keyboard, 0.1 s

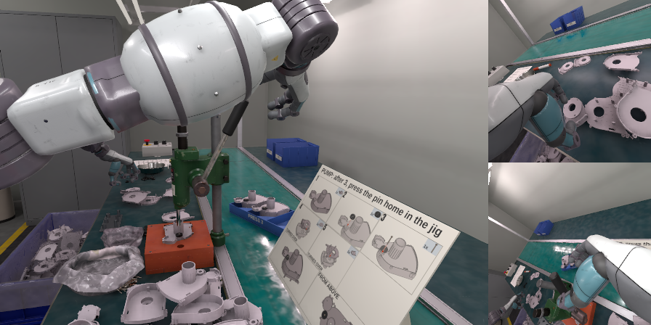R 30 28 713, -64 42 64, 77 35 53, 84, tips 21 6 153, 30 110 154, 6 110 154. L -530 430 1369, 9 99 -8, -58 -1 -81, 28, tips 24 -24 133, 25 -92 135, 8 -54 93. Base. Camera 1231, 0 23 97, 100 -1 0

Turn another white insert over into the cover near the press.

L> f7 s1
